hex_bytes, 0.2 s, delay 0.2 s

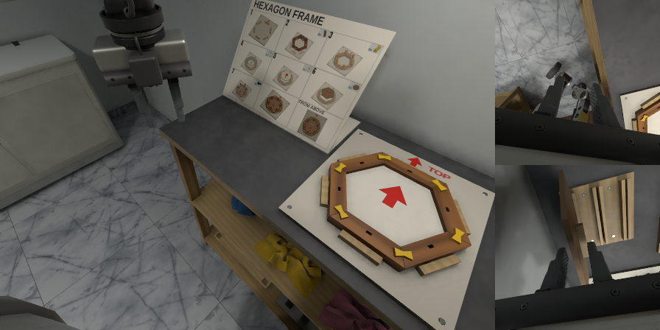R 693 273 157, 0 100 0, -70 0 -71, 29. L -137 232 317, 0 100 0, 96 0 27, 38. Base. Camera 443, 0 75 67, 100 0 0

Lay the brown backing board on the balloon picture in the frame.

7FC8047E6800800800FFA800800800800800800A7F800800800
